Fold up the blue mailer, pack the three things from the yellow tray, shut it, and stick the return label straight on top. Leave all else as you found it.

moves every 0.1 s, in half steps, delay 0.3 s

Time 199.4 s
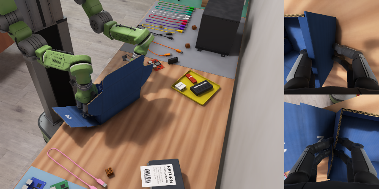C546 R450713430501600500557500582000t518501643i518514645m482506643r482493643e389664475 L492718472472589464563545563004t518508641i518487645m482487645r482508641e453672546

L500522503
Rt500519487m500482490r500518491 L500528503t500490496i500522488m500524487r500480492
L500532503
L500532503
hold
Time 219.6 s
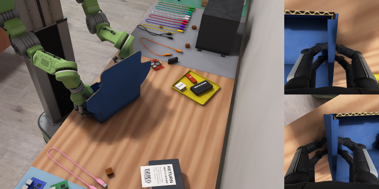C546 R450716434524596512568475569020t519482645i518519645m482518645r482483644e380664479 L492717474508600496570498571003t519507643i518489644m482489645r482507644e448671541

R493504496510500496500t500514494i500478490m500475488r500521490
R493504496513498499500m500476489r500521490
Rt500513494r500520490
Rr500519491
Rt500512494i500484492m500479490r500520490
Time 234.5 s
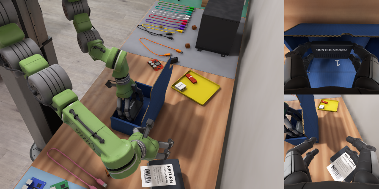C546 R518678368540565564586496450078t519453646i518547647m482547647r482453647e439628383 L497711428524597489541500591101t518558647i518441647m482442647r482558647e444671499

L497516504
L497510504
L500504504
hold
hold
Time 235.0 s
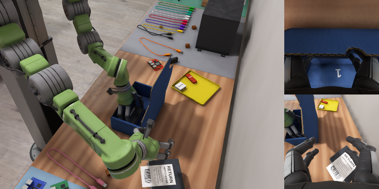C546 R518678368540565564586496450078t519453646i518547647m482547647r482453647e439628383 L497717428524596489541500591101t518558647i518441647m482442647r482558647e444672501

hold
hold
R498498505
R499496507
R499496507
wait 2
L500502504t500475500i500539498m500538498r500461498
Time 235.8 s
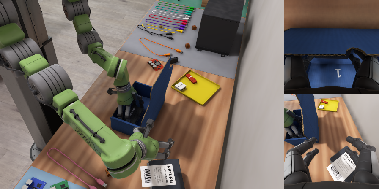C546 R518678368540565564586496450078t519453646i518547647m482547647r482453647e439628383 L497717428524597489541500591101t518558647i518441647m482442647r482558647e444672500

Lt500489501i500517502m500516502r500484502
Lt500501500i500499500m500499500r500501500
Lt500501500i500499500m500499500r500501500
Lt500501500i500499500m500499500r500501500
L499498503t500502500i500499500m500499500r500502500
L499480503t500503500i500498500m500498500r500502500
L499464503t500502500
L499456503t500502500
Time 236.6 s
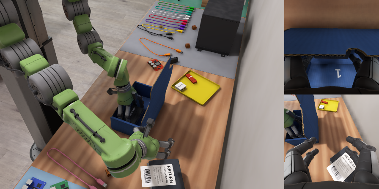C546 R518678369540565564586496450078t519453646i518547647m482547647r482453647e439628383 L497718428524597489542500591106t518560647i518438647m482439647r482561647e444672501

L499460503i500501500
L499474503i500501500r500501500
Li500500499
Li500499500
hold
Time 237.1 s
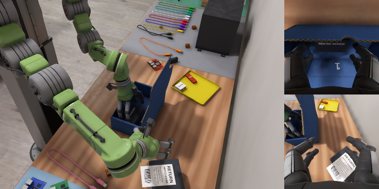C546 R518678369540565564586496450078t519453646i518547647m482547647r482453647e438628383 L497709428524596489542501591111t518564647i518437647m482437647r482562647e444670499

hold
hold
L500498504
L501498506
hold
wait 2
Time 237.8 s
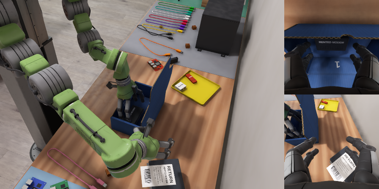C546 R518678368540565564586496450078t519453646i518547647m482547647r482453647e438628383 L497709429524597489542500591112t518564647i518436647m482437647r482563647e444670499

L502460504t500494500i500505500m500504500r500496500
L512424510t500488500i500511500m500510500r500490500
L532428538502504504500t500489500i500511500m500511500r500489500
L552454568505506506500t500492500i500511500m500510500r500489500
L563474587504508509500i500511500m500511500r500489500
L568484591504510509500t500496500i500511500m500511500r500489500
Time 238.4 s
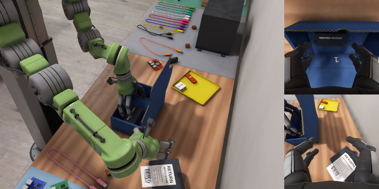C546 R518678368540565565586496450078t519453646i518547647m482547647r482453647e438628383 L500699430524596488542501591096t518555647i518444647m482443647r482557647e447666499

L569488593505510506500t500495500i500512500m500511500r500489500
L566488592505510506500t500493500i500512500m500511500r500488500
L563488591503512505500t500492500i500512500m500512500r500488500
L564490593501514502500t500491500i500506500m500511500r500490500
L563494596498520496500t500490500i500505500m500506500r500495500
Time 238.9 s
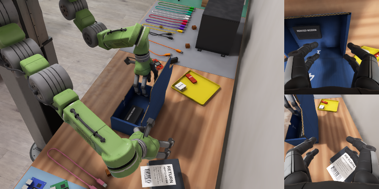C546 R518678369540565564586496450078t519453646i518547647m482547647r482453647e438628383 L517693453516598491550500587071t518547647i518460647m482459647r482540647e454663505

L561496597496524491500t500488500i500504500m500504500r500496500
L561496595493526490500t500496499i500508498m500508498r500492498
L563500591493528490500t500487497i500522494m500521494r500479494
L576508576496528491500t500497499i500502499m500502499r500498499
L590516556497524495500t500499501i500494502m500493502r500507502
